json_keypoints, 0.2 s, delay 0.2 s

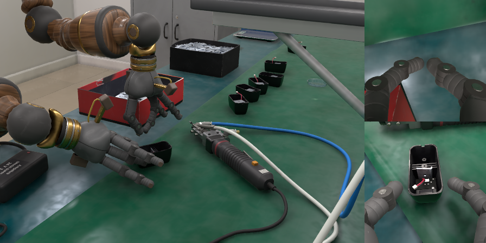R 672 20 34, 47 77 -44, 85 -52 0, 54, tips 0 -37 145, 23 103 129, 0 35 147, -23 103 129. L 599 138 29, 0 -3 -100, -21 -98 3, 2, tips 0 11 145, 23 -103 129, 0 -9 146, -23 -96 135. Camera 1151 -625 447, -46 80 -39, 86 51 3
{"right": {"points": [615.9, -71.9, 86.7, 640.4, 39.5, 34.1, 703.4, 1.1, 34.0], "thumb": [0.0, -36.7, 144.6], "index": [23.0, 103.0, 128.7], "middle": [0.0, 34.7, 146.7], "ring": [-23.0, 102.9, 128.8]}, "left": {"points": [599.0, 141.9, 148.9, 597.1, 126.9, 29.3, 601.7, 148.7, 28.6], "thumb": [0.0, 11.0, 144.9], "index": [23.0, -102.5, 129.2], "middle": [0.0, -9.0, 146.2], "ring": [-23.0, -96.4, 134.5]}}

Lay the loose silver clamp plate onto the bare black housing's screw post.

{"right": {"points": [617.4, -70.1, 84.9, 641.9, 41.2, 32.3, 705.0, 2.7, 32.1], "thumb": [0.0, -36.1, 144.9], "index": [23.0, 103.1, 128.6], "middle": [0.0, 35.1, 146.7], "ring": [-23.0, 103.0, 128.7]}, "left": {"points": [599.2, 141.6, 148.9, 596.0, 121.3, 29.5, 602.9, 153.8, 28.5], "thumb": [0.0, 20.0, 148.9], "index": [23.0, -102.9, 128.4], "middle": [0.0, -19.0, 150.2], "ring": [-23.0, -100.2, 131.1]}}
